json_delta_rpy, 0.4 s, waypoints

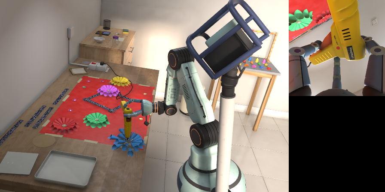R 378 -237 928, 97 21 -10, -2 51 86, 70, tips 0 -51 146, 60 30 147, -10 6 145. Base. Camera 218 1137 1722, 4 -89 -45, -99 -11 13

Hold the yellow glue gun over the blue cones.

{"arm": {"position": {"x": 12.1, "y": -7.8, "z": 1.2}, "rotation": {"roll": 0.0, "pitch": 0.0, "yaw": -0.5}, "grip": 0.40, "thumb": {"thumb_x": 0.0, "thumb_y": 11.0, "thumb_z": -0.8}, "index": {"index_x": -9.9, "index_y": -4.8, "index_z": 2.0}, "middle": {"middle_x": 1.5, "middle_y": -5.7, "middle_z": -2.5}}}
